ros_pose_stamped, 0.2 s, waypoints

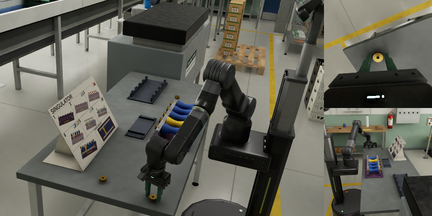R 323 576 20, 0 0 -100, 97 -26 0, 40. Base. Camera 86 1586 916, 21 -87 -44, -96 -27 9
pose: {position: {x: 0.3232, y: 0.5756, z: 0.0202}, orientation: {x: 0.794, y: 0.609, z: -0.001, w: 0.001}}
gripper: {position: 0.0396}
base: {forward: 0.0000, left: 0.0000, turn_left: 0.000}

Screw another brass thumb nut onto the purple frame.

pose: {position: {x: 0.3229, y: 0.5756, z: 0.0201}, orientation: {x: 0.794, y: 0.607, z: -0.001, w: 0.002}}
gripper: {position: 0.0000}
base: {forward: 0.0001, left: 0.0002, turn_left: 0.000}
